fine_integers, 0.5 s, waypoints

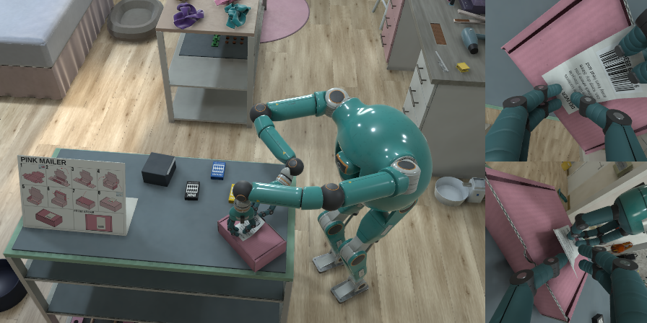R 576 55 951, 83 35 -44, 54 -27 80, 14, tips 0 -6 145, 12 25 147, -12 25 146. L 664 87 935, 3 -1 -100, -93 36 -3, 11, tips 0 15 145, 12 -14 146, -12 -13 146. Base. Camera 1108 1069 2467, -29 -62 -73, -91 41 0
57568,5533,95136,17613,16255,14086,1407,0,-624,14527,1151,2465,14750,-1151,2521,14623,66384,8716,93456,-17602,25752,-360,1121,0,1465,14488,1151,-1403,14634,-1152,-1329,14618,0,0,0

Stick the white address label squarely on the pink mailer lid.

57282,5477,94332,20272,18080,10916,1319,0,-595,14426,1152,2444,14731,-1151,2532,14617,66439,8706,92280,-17633,25804,-356,1298,0,1585,14677,1152,-1366,14636,-1151,-1629,14718,9,-2,-2
